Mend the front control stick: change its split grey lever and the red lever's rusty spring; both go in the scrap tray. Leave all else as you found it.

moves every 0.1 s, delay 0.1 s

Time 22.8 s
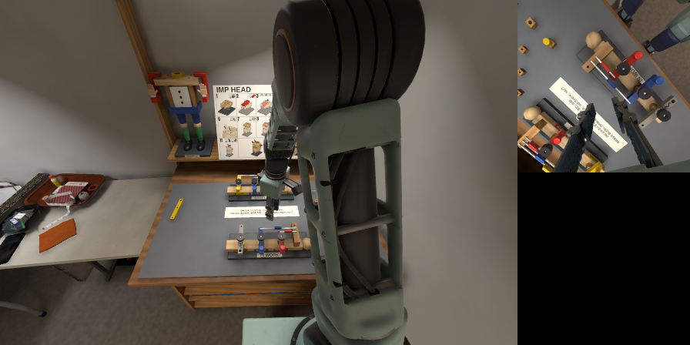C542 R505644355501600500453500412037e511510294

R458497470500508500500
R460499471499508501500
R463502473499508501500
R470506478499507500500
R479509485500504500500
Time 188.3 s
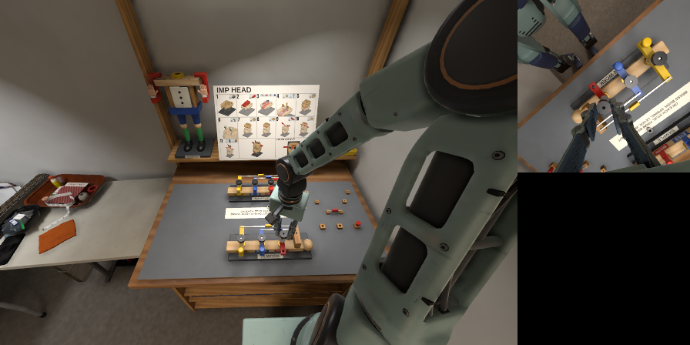C542 R518644339500600500413500550026e542506288

R507494518500548499500
R508498519500553499500
R509500519500554499500
R509501519500553500500
R509502519501553500500
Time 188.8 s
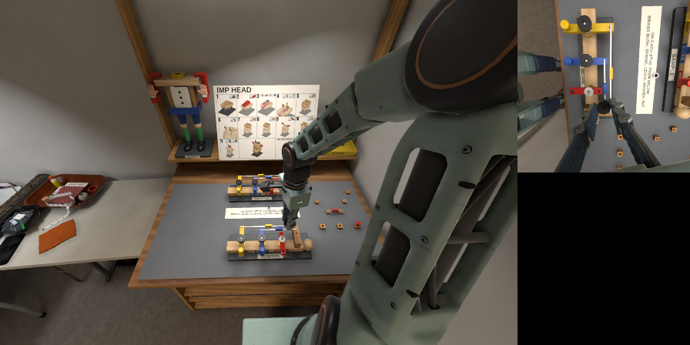C542 R522643348500600499492501600026e540508292

R509503519501554499500
R509506518500554499500
R509509518500554499500
R509514519501554499500
R508520519501552499500
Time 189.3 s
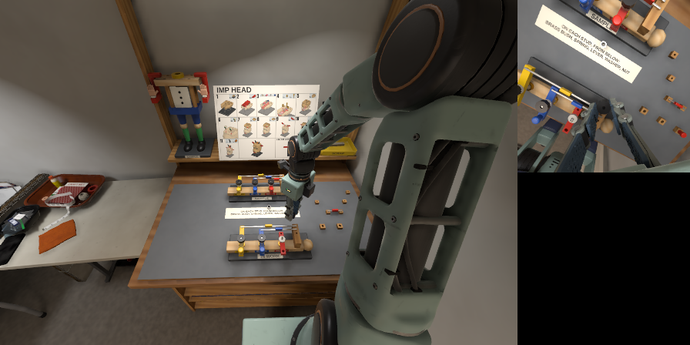C542 R527647359500600500581500558026e537511301

R507531516501547500500
R507541514500540500500
R505543509501525500500
R502539503501510500500
R500527499
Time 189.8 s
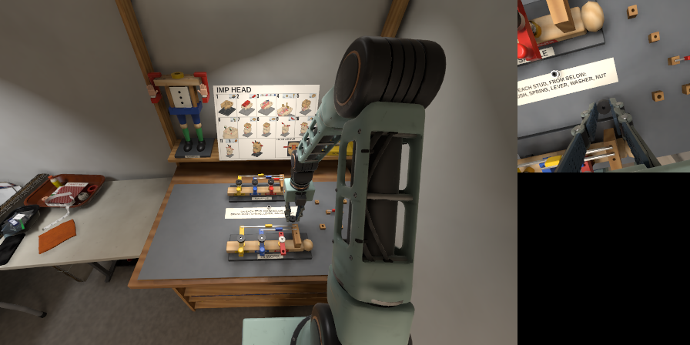C542 R530667365500600500600500503026e534523318

R500516499
R500507500500500500500
hold
hold
R500501500500500500511
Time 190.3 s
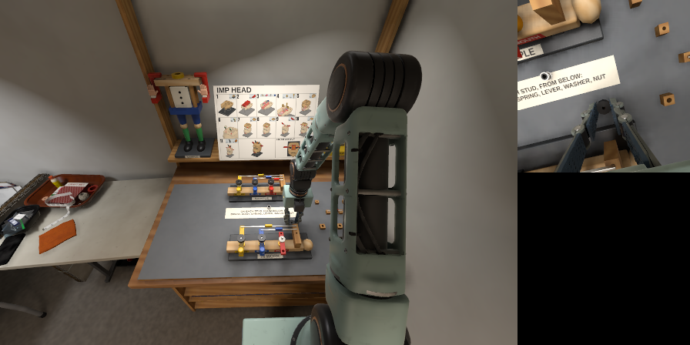C542 R530671365500600500600500503026e534525321

hold
hold
hold
hold
hold
R500495500
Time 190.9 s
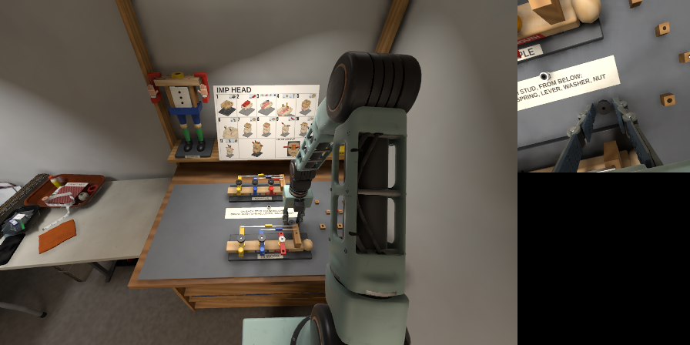C542 R530672365500600500600500503037e534525321

R499487500
R499475498
R498465496
R495458490500500500494
R491458481
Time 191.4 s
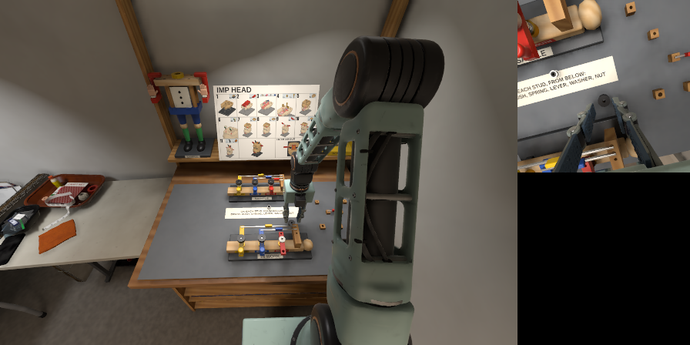C542 R529659363500600500600500503037e533516309

R486465472
R482475464
R479485459
R479492459
R484500466
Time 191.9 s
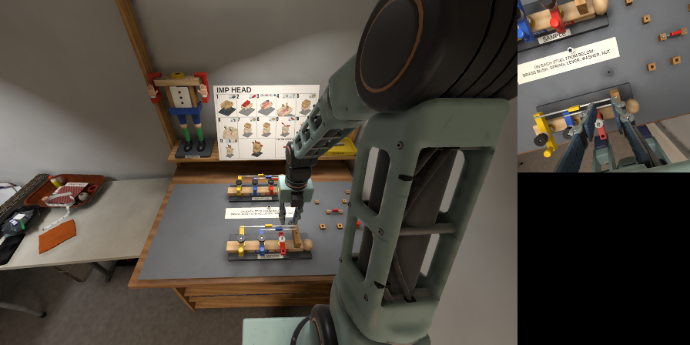C542 R521644346500600501600500503031e529506289

R490507478
R495508490
hold
hold
R500500500
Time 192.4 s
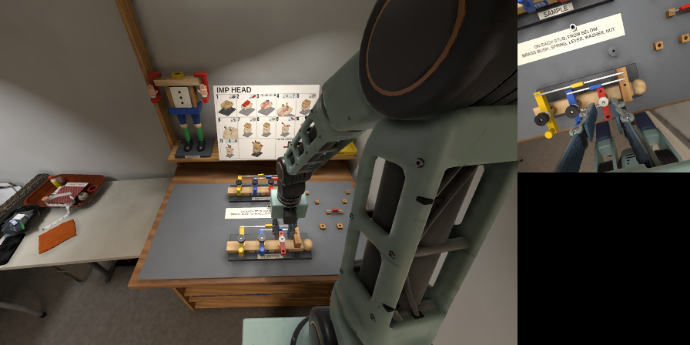C542 R517646337500600500600500503031e528505287

hold
R500505500
R500512501
R500516501
R500514501
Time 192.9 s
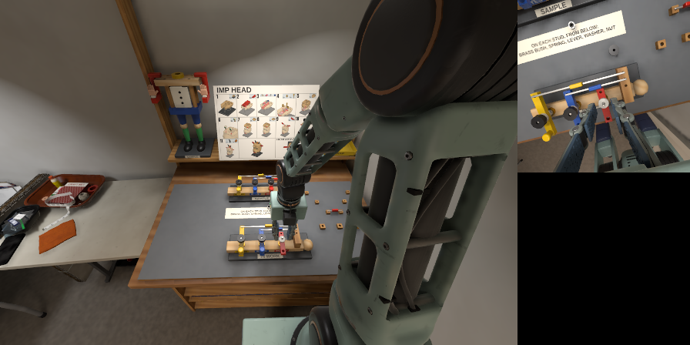C542 R516651337500600500600500503031e528507291

R500509500
hold
hold
R500500500500500500469
R500500500
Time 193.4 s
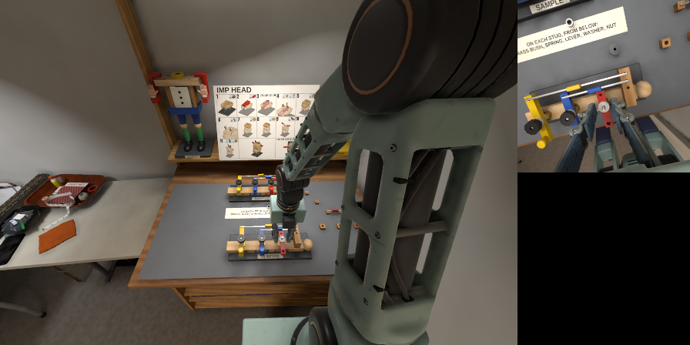C542 R516653337500600500600500503029e527508294

hold
hold
hold
hold
R500498500
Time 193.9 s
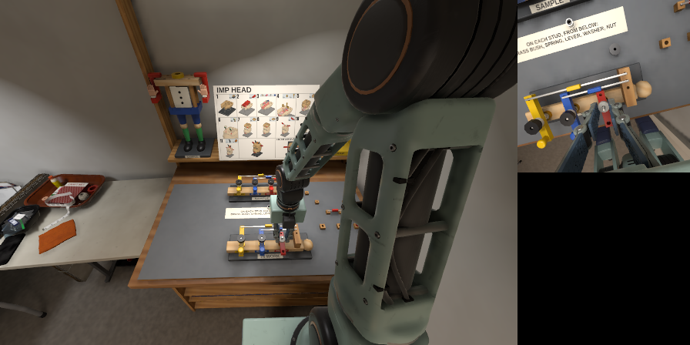C542 R516653337500600500600500503021e527508294

R500491500
R500484500
R499478501
R498477503
R493483513
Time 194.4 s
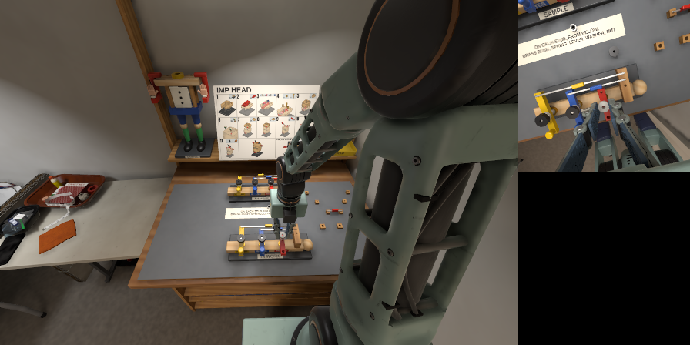C542 R516644338500600500600500503021e528505286

R487492525
R480501536
R477509541e495515538
R478520540501500500500e494520542
R481531535
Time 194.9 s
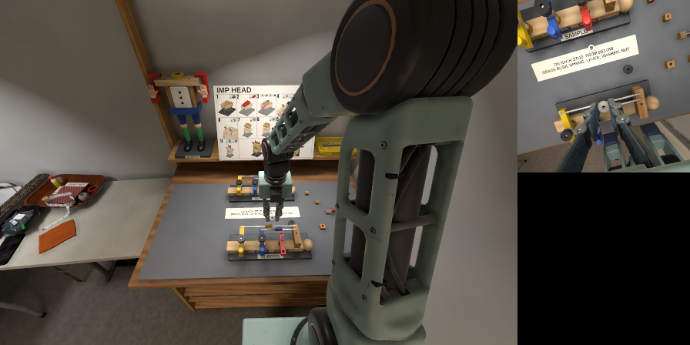C542 R506646356500600499600500503021e525511301

R486541525
R492546515
R497543507
R499536502
R500526500
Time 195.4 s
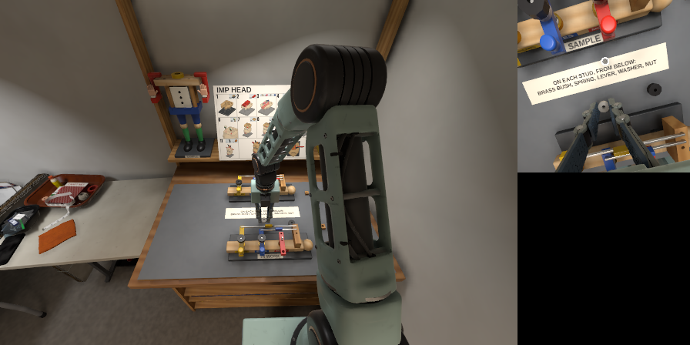C542 R501668364500600499600500503021e520525320

R501515499
R501506499
hold
hold
R499500500500500500510
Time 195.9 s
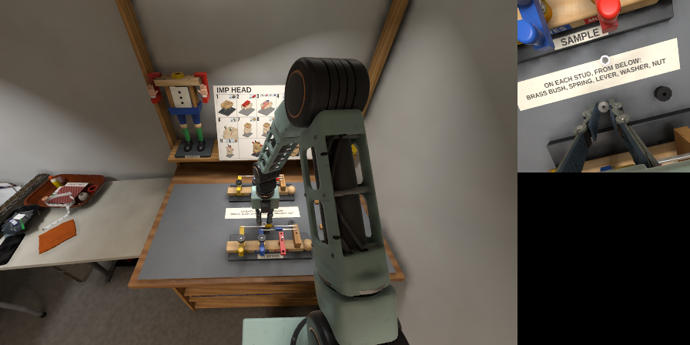C542 R502672364500600500600500503021e519527322

hold
R500500500
hold
R500495500
R500486500
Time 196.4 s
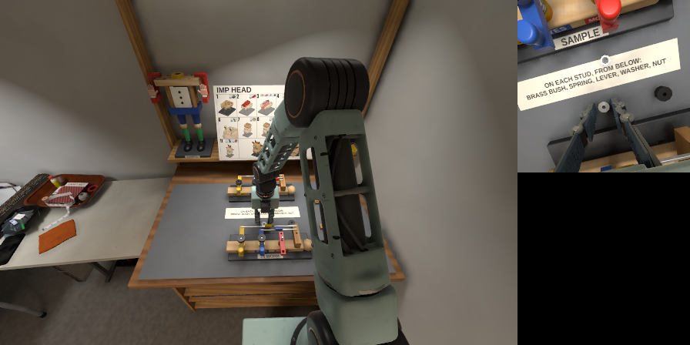C542 R502672364500600500600500503031e519527321

R501473498
R502461496
R505455490
R510456481
R515464470499500500495
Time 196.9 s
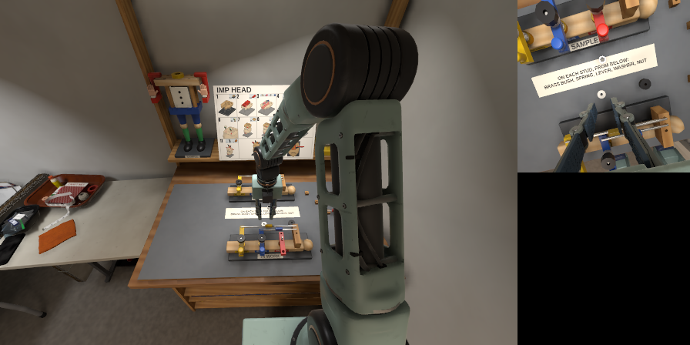C542 R504652360500600501600500503031e524514306

R520475461
R522487456499501500500
R521495456
R518502463
R512508476
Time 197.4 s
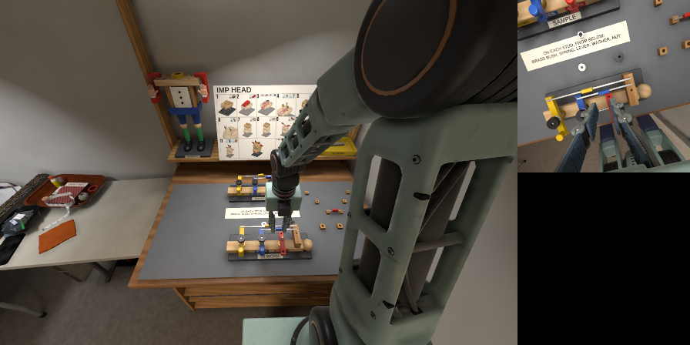C542 R515645338499600501600501502026e528505286

R506509489
R502505496
hold
hold
hold
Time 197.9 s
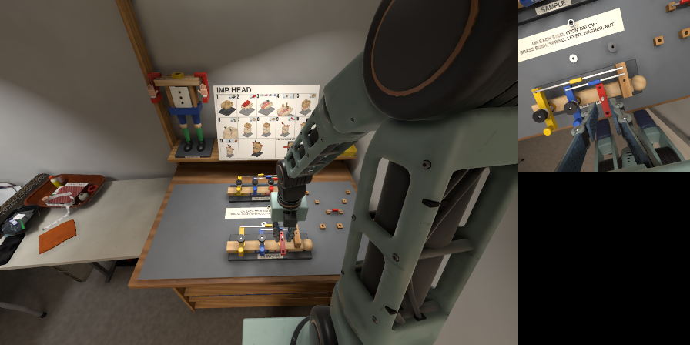C542 R516647335500600500600500502026e528505286

R501505500504500500500
R501510499506499500500
R500514499504499500500
R500517501
R500515501
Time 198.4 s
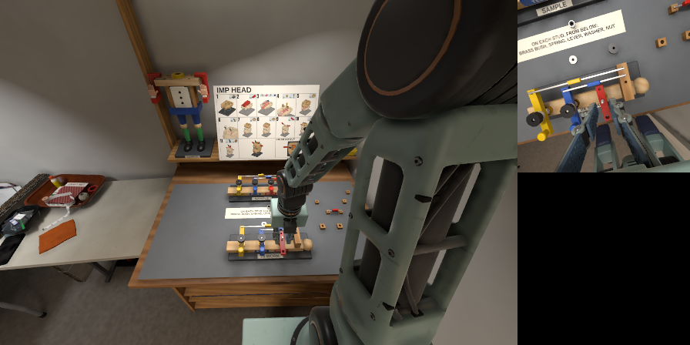C542 R516653335500600505600500503026e528506290

R500510500
R500504500
hold
hold
R500500500501500500474
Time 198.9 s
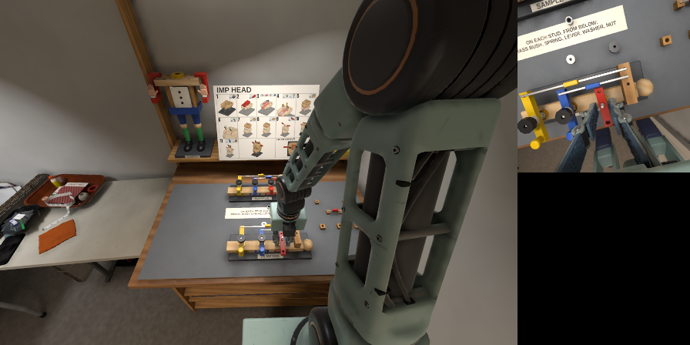C542 R516655335500600505600500503026e527507293

hold
hold
hold
hold
hold
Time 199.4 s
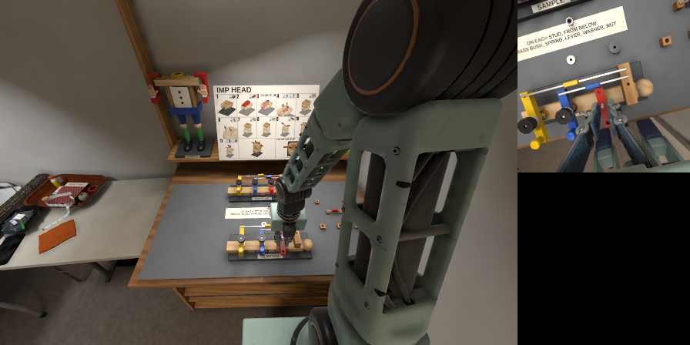C542 R516655335500600506600500503015e527507292

R500500500498500500500
R500498501495501500500
R500493501494501500500
R500487500
R500481500
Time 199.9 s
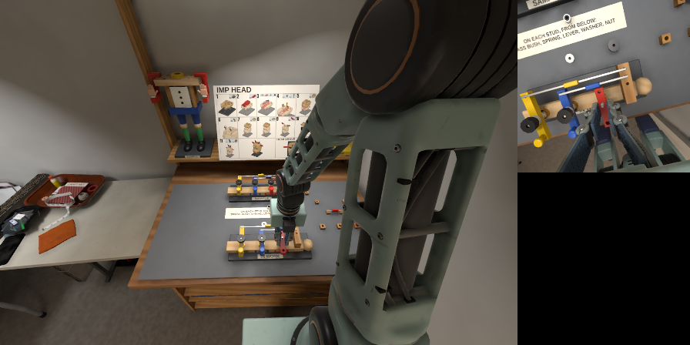C542 R516652335500600500600500502015e528507292

R500476500
R499477507
R499482519
R499490533
R499496543
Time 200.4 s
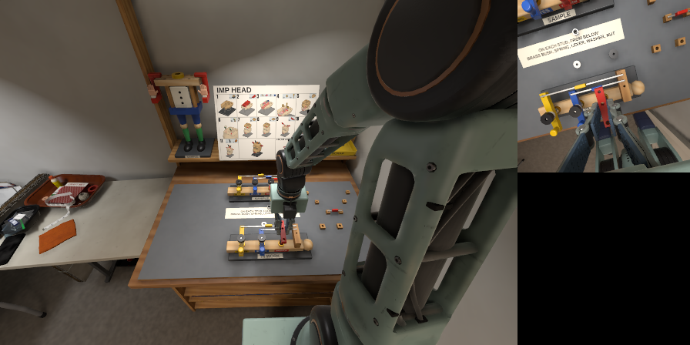C542 R516642343500600500600500502015e529505288

R499502548
R499508548501499500500
R499516540
R499525524
R499535511
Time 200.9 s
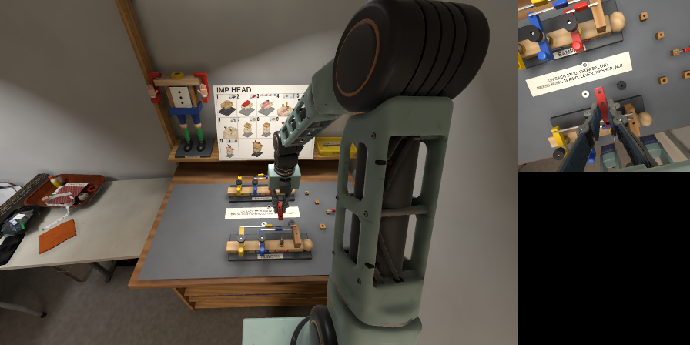C542 R516649364500600499600500503015e529514307

R500543504
R500544501e499521528
R500539499e499520525
R500527499e498515517
R500517499e498510510
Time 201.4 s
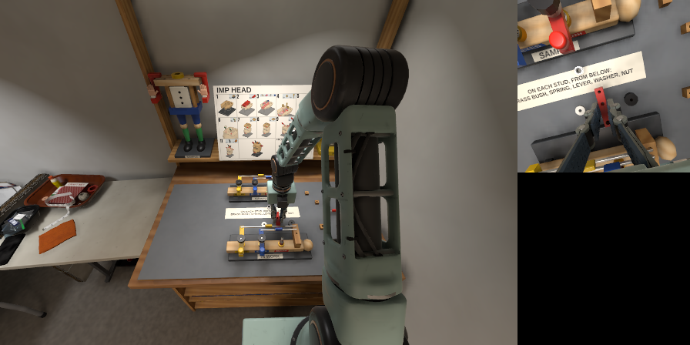C542 R516670365500600500600500503015e528525320

R500509500
hold
R500501500
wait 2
R500501500499500500511
hold
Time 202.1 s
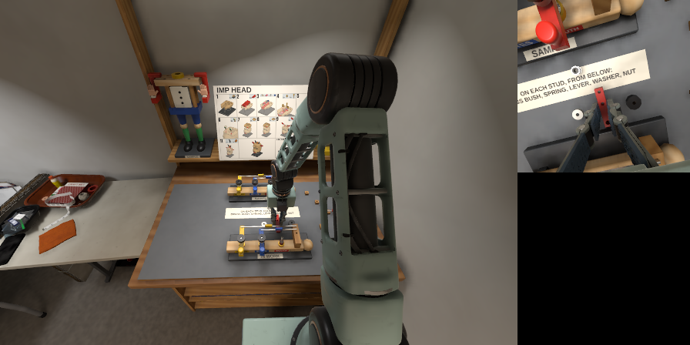C542 R516672366500600500600500503015e528526322

hold
hold
R500495500
R500487500
R500476499
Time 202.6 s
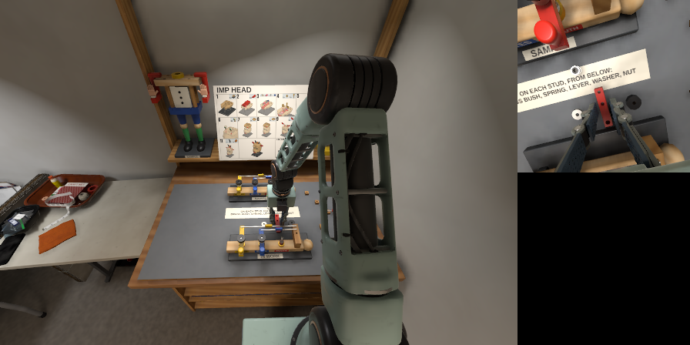C542 R516671365500600500600500503026e528525320

R500465497
R500458491
R500457483
R501463473
R502473462
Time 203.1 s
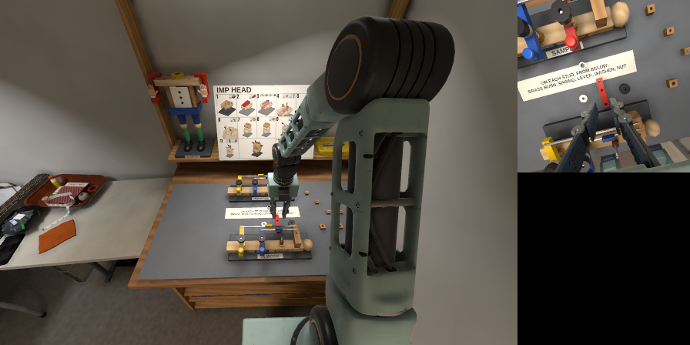C542 R516650360500600500600500503026e529512302

R501485456
R501494456
R501501465
R501507477
R500509489
